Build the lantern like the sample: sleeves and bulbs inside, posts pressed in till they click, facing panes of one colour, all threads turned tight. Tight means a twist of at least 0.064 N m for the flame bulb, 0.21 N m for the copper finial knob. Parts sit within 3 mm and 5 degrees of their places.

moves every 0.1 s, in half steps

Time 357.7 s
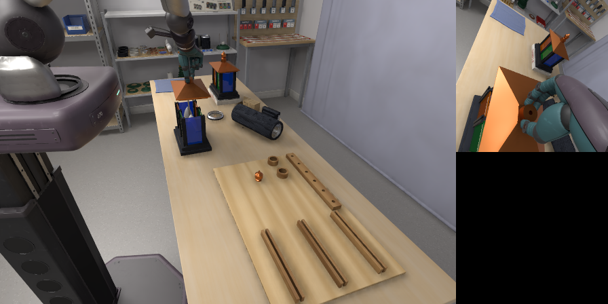C535 R465576476501600500505500600021t516529624i524566625m507565625r490542556l478542551e464453396

R488530502
R495512498500500500500
hold
hold
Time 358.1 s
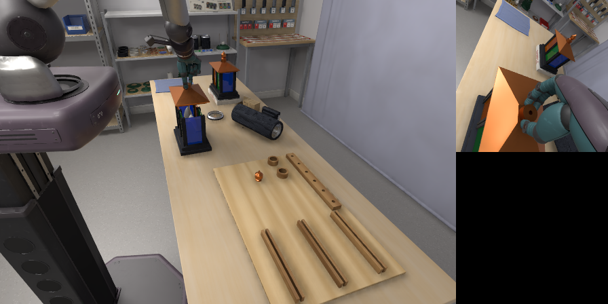C535 R463581477501600500503500600021t516529624i524566625m507565625r490542556l478542551e465456399

hold
R497496497
R496500495499498498500
R496504495
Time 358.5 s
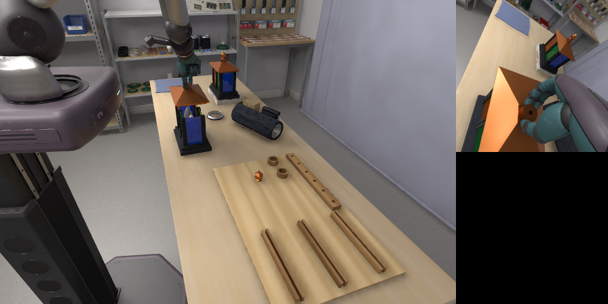C535 R463581477501600500503500600021t516529624i524566625m507565625r490542556l478542551e465456399

R497508497
R497510499
R497510499
R497508497
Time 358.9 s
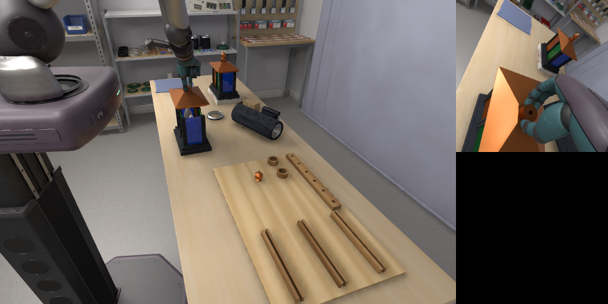C535 R463584477501600500503500600021t516529624i524566625m507565625r490542556l478542551e466458401

R499508496
R499508496
R499510498
R497510499
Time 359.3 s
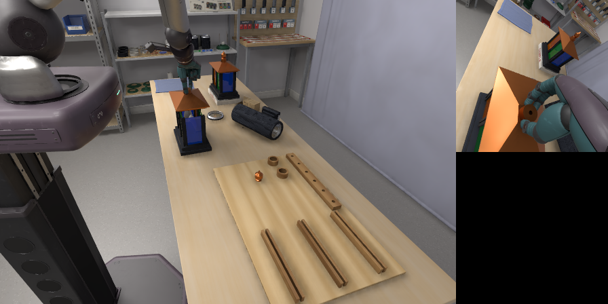C535 R463586477502600500503500600021t516529624i524566625m507565625r490542556l478542551e466459402

R497510499
R497508499
R499508498
R499510496
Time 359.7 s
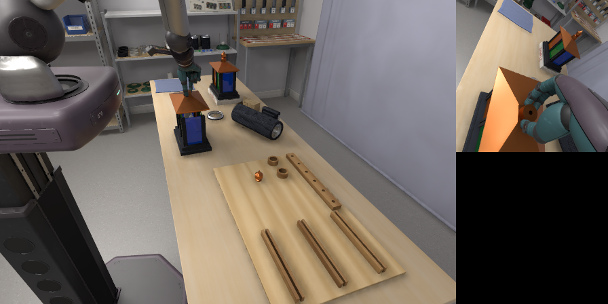C535 R463588477502600500503500600021t516529624i524566625m507565625r490542556l478542551e467461404

R499510496
R497510497
R497508499
R497508499
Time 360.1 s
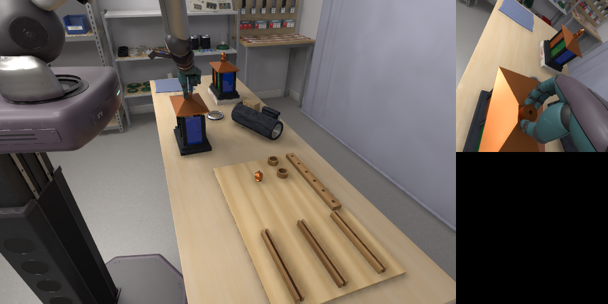C535 R463591477502600500503500600021t516529624i524566625m507565625r490542556l478542551e468462405

R497508499
R499510498
R499510496
R499510496
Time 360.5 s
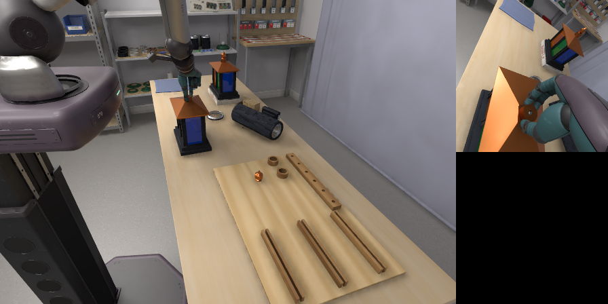C535 R463594477502600500503500600021t516529624i524566625m507565625r490542556l478542551e469464406

R497508497
R497510499
R497510499
R499508498
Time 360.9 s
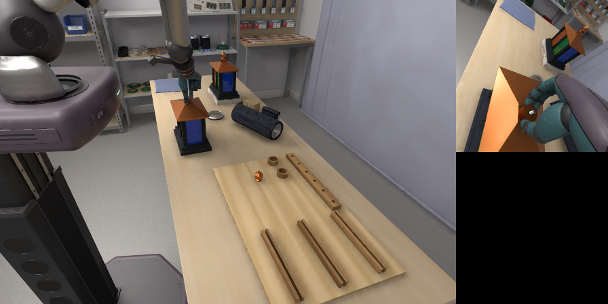C535 R463596477502600500503500600021t516529624i524565625m507565625r490542556l478542551e469466408

R499494498
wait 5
Rt501524491i497487496m499487495r500501499
R499500496t501512497i499494499m500494498r500501500
Rt500499500i501500500m501500500r500499500
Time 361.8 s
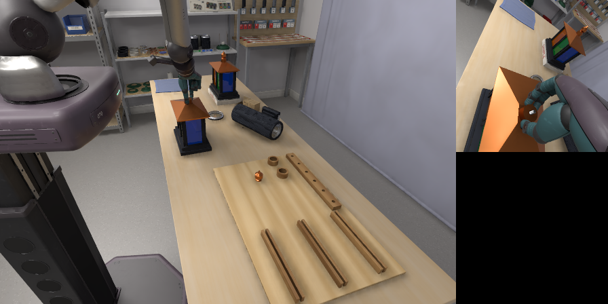C535 R463596477502600500503500600021t516529624i524566625m506565626r490543556l478542551e469466408

Rt500498500i500502500m500502500r500499500
Rt500496500i500504500m500504500
Rt500491500i499509500m500508500r500499502l500499502
Rt499492500i499508500m500509499r500499503l500499503
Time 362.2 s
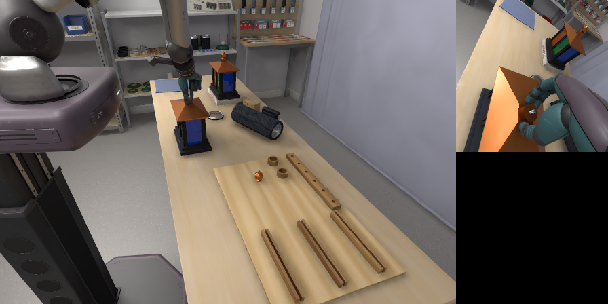C535 R463596477502600500503500600035t516522624i524573625m507571625r490541557l478541552e469466408

R497498499t499495500i499503500r500499507l501497504
Rm499503500l501499505
R499486498m500499500r500500504
R499466496t500501500m500498500r500500502l500500503
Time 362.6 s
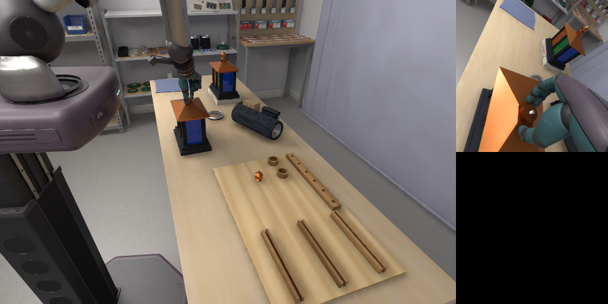C535 R463595477502600500503500600041t515519624i523574625m506575625r490540564l479539557e469466408

R512442492m500498500r500500502
R528420484500504500500i500499500r500500502l500500502
R556432472500508500500t500504500i500498500m500499500
R585464458500512500500t501511498i500495499m500496499r500500499l501500499
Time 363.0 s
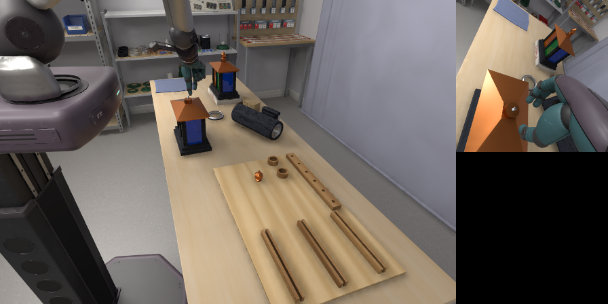C535 R469584474502600500505500600036t515522624i523572625m506574625r490540566l478539559e469459399

R604504445500514500500t499500500i501500500m500499500r500500501l501500500
R612528438500514500500t500497500i500501500r500500501
R610542432500516500500r500500501l500500501
R604546428500516500500
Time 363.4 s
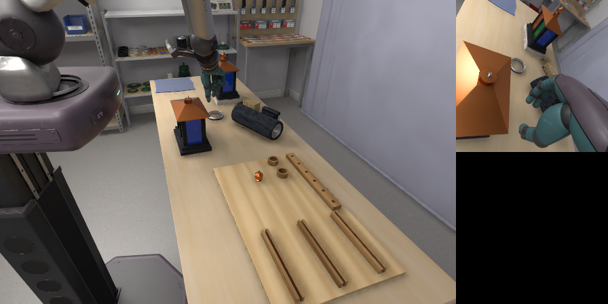C535 R488589464502600500514500599036t515521624i524572625m506573625r490540566l479539559e479463388

R598548422500516500500t500499500
R596548416500516500500
R592548411500516500500
R589548408502516499500
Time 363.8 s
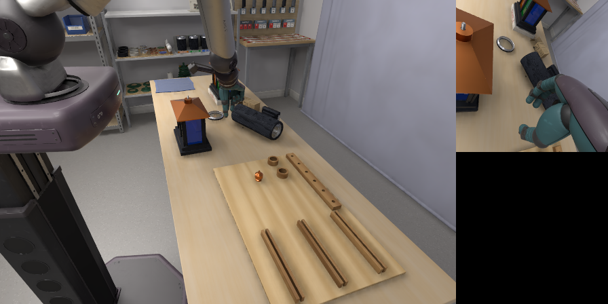C535 R504597450501600499523500597037t515521624i523572625m506573625r490540566l479539560e489471375

R583548403502516499500
R577548399500516500500
R574548396500516500500
R569548394500516500500
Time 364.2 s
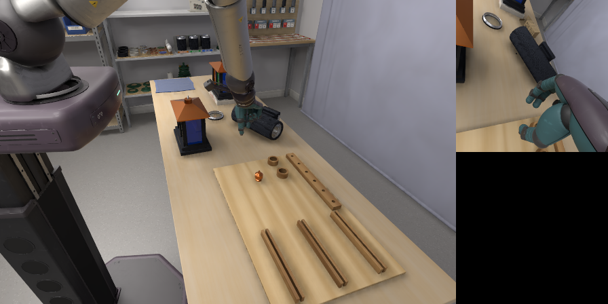C535 R518606434501600500532500595037t515521624i523572625m506573625r490540566l479539560e496481360

R564552391500516500500
R556556392501514502500
R545570404500512500500
R533582425500510500500
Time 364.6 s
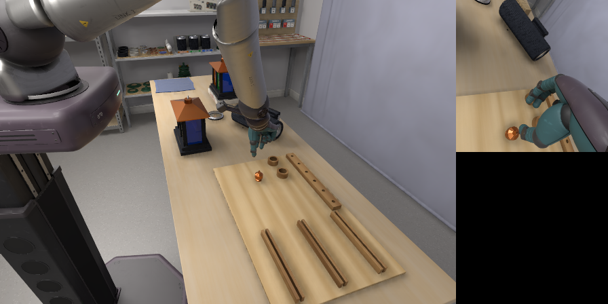C535 R527616416500600500540500592037t515521624i523572625m506573625r490540566l479539560e498492342

R519582451
R510570473
R502546487
hold
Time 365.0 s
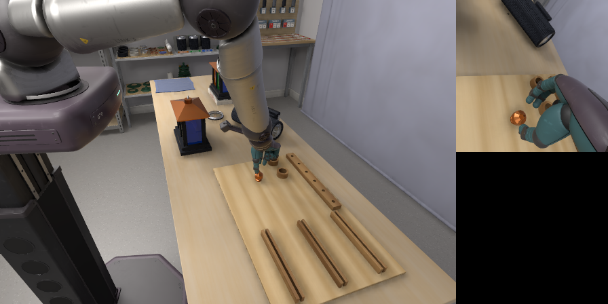C535 R529627412500600500541500591037t515521624i523572625m506573625r490540566l479539560e500504337

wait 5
R498498501
hold
hold
hold
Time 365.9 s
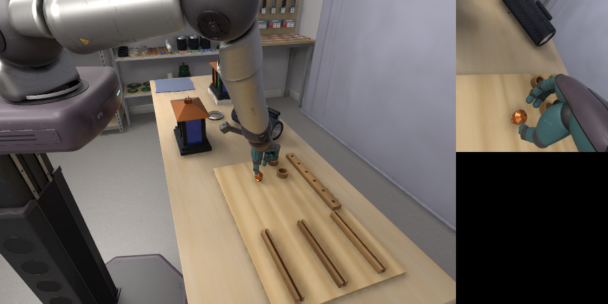C535 R529628412500600500541500591037t515521624i523572625m506573625r490540566l479539560e500505337

R500518500
R501534502502502499500
R501548502
R500546500
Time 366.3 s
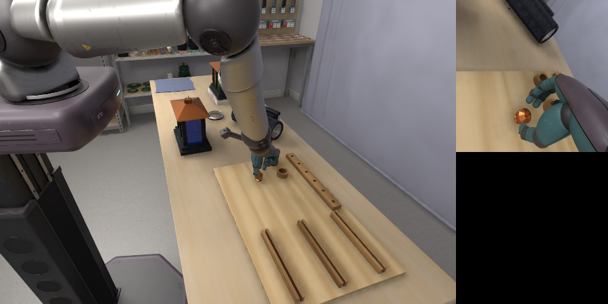C535 R530633412500600500542500591037t515521624i523572625m506573625r490540566l479539560e501509337

R497532499500500500500
hold
hold
Rt500505500i500496500m500496500
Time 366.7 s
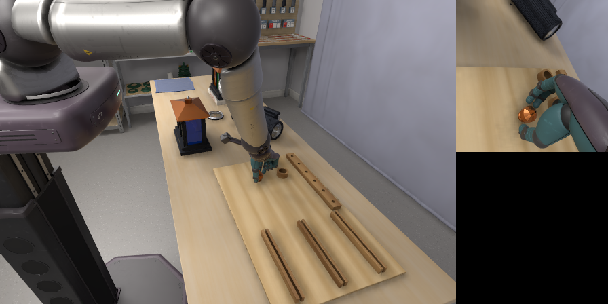C535 R529636412500600500542500591036t515521624i523572625m506573625r490540566l479539560e501513337

hold
Ri500496500m500495500
Rt500504500i500496500m500495500
Ri500496500m500496500
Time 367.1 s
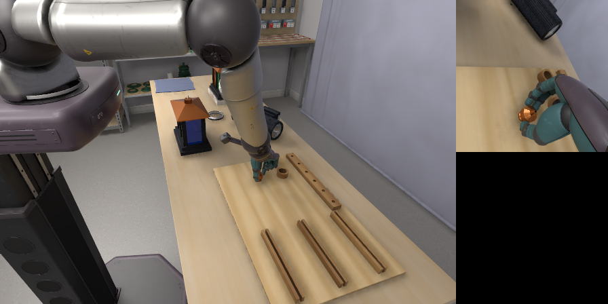C535 R529636412500600500542500591025t515527624i524567625m506566625r490540566l479539560e501513338

Rt500503500i500496500m500495500
Rt500499500i500495500m500501500
Rt500504499i500499499m500499499
Rt501510498i500498499m500497499r500500497l500500498
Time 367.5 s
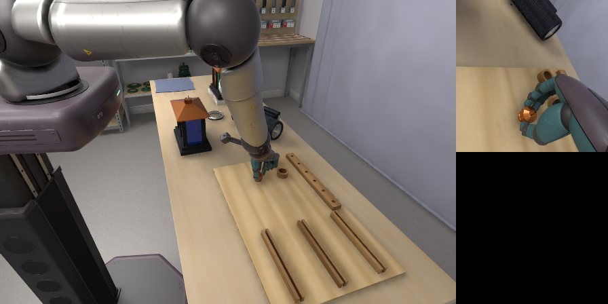C535 R529636412500600500542500591023t515527624i524565625m506565625r490540566l479539560e501513338

Rm500496499l501500497
Rt500507498m500497499r500500497
Rt500507498i499496499m500496498r500500497l501501497
Rr500500497
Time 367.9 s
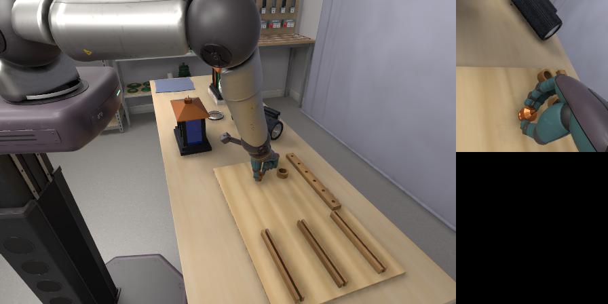C535 R529636412500600500542500591022t515528624i524565625m506565625r490540562l479540556e501513338

Rt501508498i499495499m500495499r500500497l500500498
Rt501509498r500500497l500500498
Ri499495499l500500498
Rr500501497l500501498
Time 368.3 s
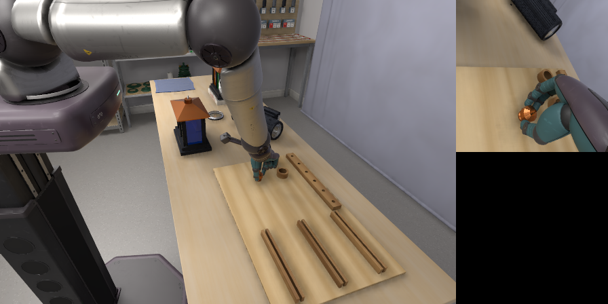C535 R529636412500600500542500591022t515528624i524565625m507565625r490540559l479540553e501513338

R498488501t501510498l500501498
R496470501
R489442510500502500500i499494499m499495498r500501499l500501499
R477416521500504500500
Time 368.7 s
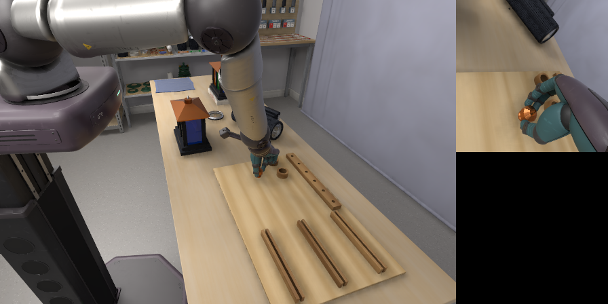C535 R529631413500600500543500590021t516528624i523565626m506565625r490541557l478541551e501509338

R460404537500508500500t501511497r499501499
R442404554500510500500m500495498r499501499
R428412567500512500500t501512497i499494498m500494498r499502499
R421420576500512500500
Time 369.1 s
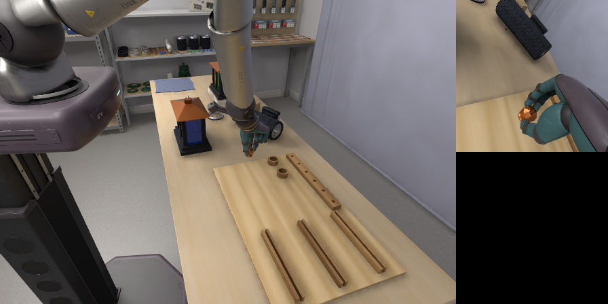C535 R521617421500600500547500588021t516529624i523565626m506564625r490542556l478542551e499488353

R417424578500510500500r500501500
R416426580500508500500t500512497
R415426578
R413426579
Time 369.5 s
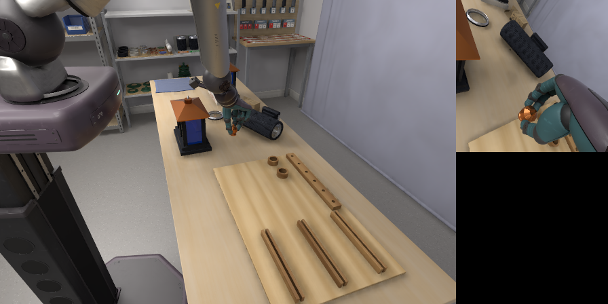C535 R507604434500600500552499586021t515529624i523565625m506564625r490543556l478542551e490472374

R413426579
R414426581500498500500
R414428581502494499500
R414430581500492500500
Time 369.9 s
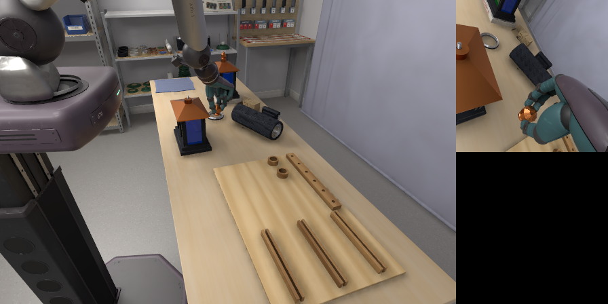C535 R491591450501600501550499586021t515529624i523565625m506564625r490543556l478542551e476459388

R412434581500490500500
R409438585500488500500
R407442585500486500500
R407446587502486499500
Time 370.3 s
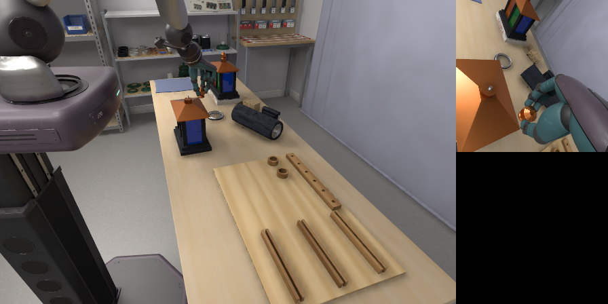C535 R476581464500600500544499590021t515529624i523565625m506564625r490543556l478542551e459451398

R412466581502484499500
R423500571502486499500
R444530551500488500500
R466546529e509536545
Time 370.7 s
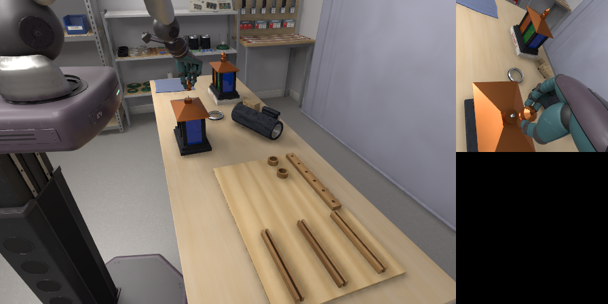C535 R464581476501600501537499593021t515529624i523565625m506564625r490543556l478542551e449451407

R485538512e519532530
R494522502
hold
R497500499
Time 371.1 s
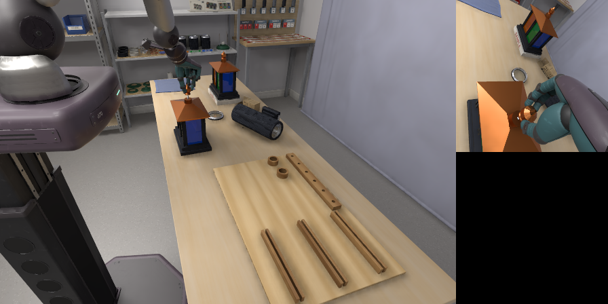C535 R463585477500600501536499593021t515529624i523565625m506564625r490543556l478542551e452455410

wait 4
R499498496
hold
hold
R499498496
hold
hold
R499502498501500497500
R499506498
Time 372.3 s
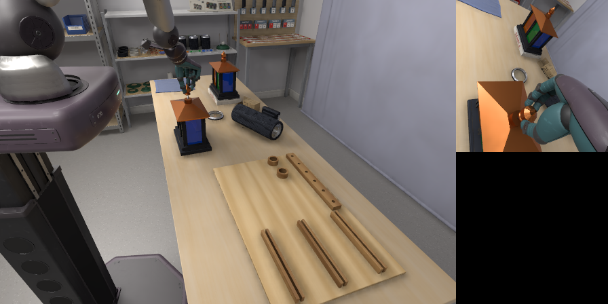C535 R463585477501600501536499593021t515529624i523565625m506564625r490543556l478542551e452455410

R497510497
R497510497
R497512499
R499512498
